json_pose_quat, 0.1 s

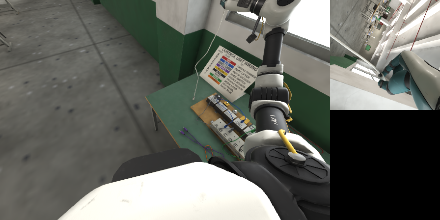R 648 -422 632, 98 -16 -10, 17 98 10, 2, tips 15 35 125, 16 59 126, 7 44 63, -10 43 56, -22 41 52. Base. Head -12 57. Camera 60 -21 781, 52 -11 -84, -21 -98 0
{"arm": {"position": [0.648, -0.422, 0.632], "rotation": [0.669, 0.098, 0.737, -0.021], "gripper": 0.002, "thumb": [0.015, 0.035, 0.125], "index": [0.016, 0.059, 0.126], "middle": [0.007, 0.044, 0.063], "ring": [-0.010, 0.043, 0.056], "little": [-0.022, 0.041, 0.052]}, "base": [0.000, 0.000, 0.000], "head": [-0.215, 1.002]}

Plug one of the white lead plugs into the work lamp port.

{"arm": {"position": [0.639, -0.406, 0.687], "rotation": [0.672, 0.039, 0.739, -0.021], "gripper": 0.000, "thumb": [0.015, 0.043, 0.122], "index": [0.017, 0.050, 0.123], "middle": [0.007, 0.045, 0.063], "ring": [-0.011, 0.042, 0.056], "little": [-0.021, 0.041, 0.052]}}
